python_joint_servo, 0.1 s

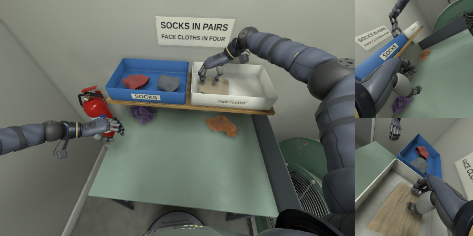R joints 91 33 -99 50 -49 67 110, 671 -213 1190, 1 2 -100, 23 97 2, 33, tips 15 24 124, 21 72 125, 4 72 125, -13 69 122, -27 71 110. L joints 86 64 -125 93 1 35 62, 487 230 1061, 13 -40 -91, -29 86 -43, 40, tips 15 -19 124, 21 -74 125, 4 -75 125, -13 -75 122, -28 -77 109. Torso joints 912. Base. Head -6 52. Camera 126 -7 1617, 62 -6 -78, -10 -100 0
right.servo_j([1.586, 0.580, -1.725, 0.872, -0.848, 1.170, 1.924])
right.gripper.move(0.033)
right.move_thumb(0.015, 0.024, 0.124)
right.move_index(0.021, 0.072, 0.125)
right.move_middle(0.004, 0.072, 0.125)
right.move_ring(-0.013, 0.069, 0.122)
right.move_little(-0.027, 0.071, 0.110)
left.servo_j([1.499, 1.111, -2.185, 1.627, 0.020, 0.605, 1.074])
left.gripper.move(0.040)
left.move_thumb(0.015, -0.019, 0.124)
left.move_index(0.021, -0.074, 0.125)
left.move_middle(0.004, -0.075, 0.125)
left.move_ring(-0.013, -0.075, 0.122)
left.move_little(-0.028, -0.077, 0.109)
torso.move(0.912)
base.move(0.000, 0.000, 0.000)
head.move(-0.098, 0.900)

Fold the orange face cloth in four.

right.servo_j([1.632, 0.630, -1.745, 0.920, -0.793, 1.162, 1.939])
right.gripper.move(0.039)
right.move_thumb(0.015, 0.020, 0.124)
right.move_index(0.021, 0.074, 0.125)
right.move_middle(0.004, 0.074, 0.125)
right.move_ring(-0.013, 0.074, 0.122)
right.move_little(-0.028, 0.077, 0.109)
left.servo_j([1.502, 1.112, -2.187, 1.629, 0.018, 0.605, 1.077])
left.move_index(0.021, -0.075, 0.125)
torso.move(0.911)
head.move(-0.101, 0.899)
